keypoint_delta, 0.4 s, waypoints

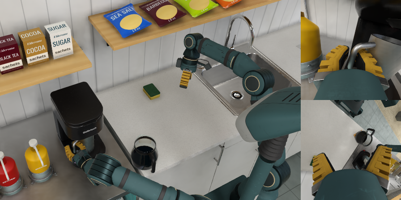R 218 1104 1223, -10 93 -35, -26 -36 -89, 87. L -289 1353 1034, -68 -7 73, 73 -5 68, 11. Camera 1462, 4 71 71, 100 -5 0

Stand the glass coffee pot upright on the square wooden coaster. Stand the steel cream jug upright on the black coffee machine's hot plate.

R500500500 L499498495506507508489503490
